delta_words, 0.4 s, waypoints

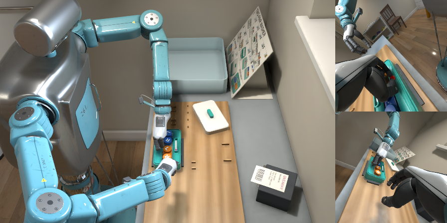R -50 937 681, 1 97 25, 46 -22 86, 33, tips 15 23 125, 24 71 125, 6 71 125. L -82 1000 883, -1 100 1, 3 -1 100, 3, tips 17 -34 107, 18 -58 108, 6 -45 63. Base. Camera 1067, -3 68 73, 100 5 0

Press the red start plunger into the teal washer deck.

R right 0 tipaway 0 open 1t500500500i500500500m500500500 L up 2 near 2 tipaway 4 tipleft 1 close 3t501495498i501505498m500500500 B500500500
